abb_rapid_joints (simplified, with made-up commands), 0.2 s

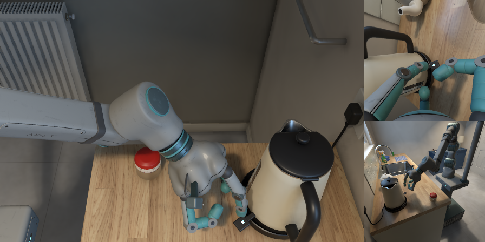R joints -32 -5 23 112 -63 41 -75, 607 140 110, 63 -29 -72, -65 31 -70, 19, tips 0 0 179, 25 14 132, -25 14 132. Camera 486 -192 786, 2 64 -77, 100 -2 1
MoveAbsJ [-32.3,-4.5,23.0,112.4,-63.2,41.0,-75.1], v10, fine, tool0;
g_MoveTo 18.8;
Set_thumb [0.0,0.0,179.0];
Set_index [25.2,14.2,132.4];
Set_middle [-24.7,14.4,132.2];

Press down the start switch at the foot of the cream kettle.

MoveAbsJ [-33.3,-7.9,19.8,113.8,-57.8,44.6,-81.5], v300, fine, tool0;
g_MoveTo 19.0;
Set_thumb [0.0,-0.7,179.4];
Set_index [25.3,14.2,132.3];
Set_middle [-24.5,14.7,132.4];
